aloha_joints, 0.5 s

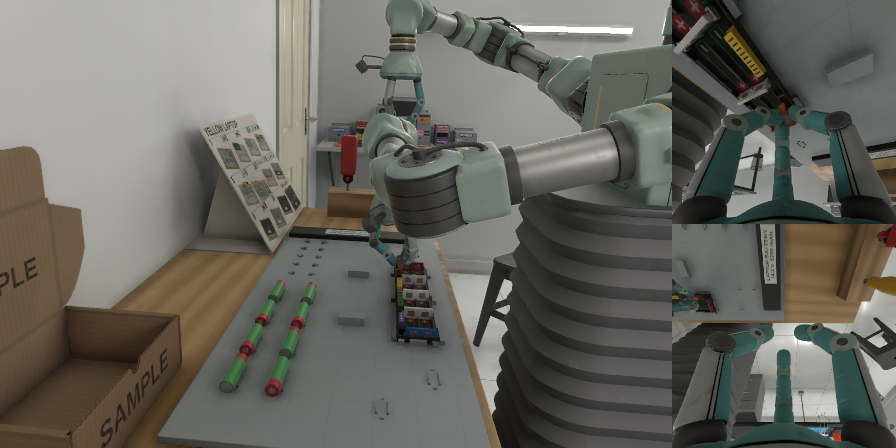R joints 133 63 -115 103 -112 123 -65, 426 -386 290, 0 0 -100, -49 -87 0, 28, tips 0 -22 147, 20 11 147, -19 11 147. L joints 73 5 -81 94 -131 106 52, 409 -103 50, -15 -20 -97, 99 -3 -15, 4, tips 0 14 146, 6 -6 143, -6 -6 143. Torso joints 387. Base. Camera 450 828 376, 9 -96 -27, -99 -10 3
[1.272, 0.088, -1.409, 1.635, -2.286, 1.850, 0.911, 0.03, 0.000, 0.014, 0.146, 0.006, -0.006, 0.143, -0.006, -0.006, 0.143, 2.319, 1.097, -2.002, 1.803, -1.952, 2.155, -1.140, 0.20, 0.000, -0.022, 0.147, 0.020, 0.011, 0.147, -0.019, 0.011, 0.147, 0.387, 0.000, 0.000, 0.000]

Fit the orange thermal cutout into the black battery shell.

[1.257, 0.091, -1.421, 1.618, -2.292, 1.835, 0.900, 0.00, 0.000, 0.002, 0.140, -0.002, 0.002, 0.137, 0.002, 0.002, 0.137, 2.319, 1.097, -2.002, 1.803, -1.952, 2.155, -1.140, 0.20, 0.000, -0.022, 0.147, 0.019, 0.011, 0.146, -0.020, 0.011, 0.147, 0.387, 0.000, 0.000, 0.000]
